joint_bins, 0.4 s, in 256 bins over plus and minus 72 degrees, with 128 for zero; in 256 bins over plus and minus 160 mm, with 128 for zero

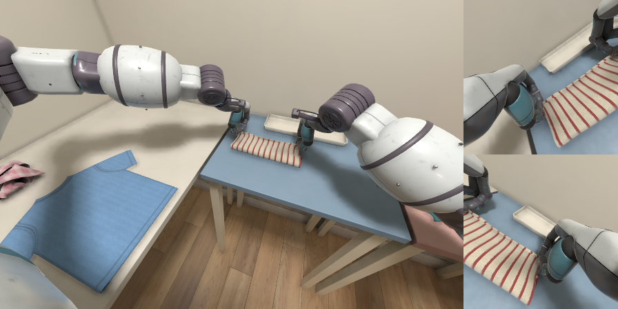R joints 98 29 -62 106 42 -83 55, 788 26 24, -1 9 -100, 98 20 1, 0, tips 22 50 133, 28 63 135, 9 56 78. L joints -45 119 71 112 61 -52 60, 775 255 22, 0 -8 -100, -100 8 -1, 0, tips 23 -48 134, 28 -63 135, 9 -56 79. Torso joints 287. Base. Camera 249 36 441, 65 32 -69, 44 -90 0

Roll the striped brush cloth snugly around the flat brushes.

128 128 128 127 128 128 128 0 127 121 132 127 135 132 128 128 131 128 128 128 127 128 128 128 0 127 134 131 127 121 132 128 128 131 128 128 128 128
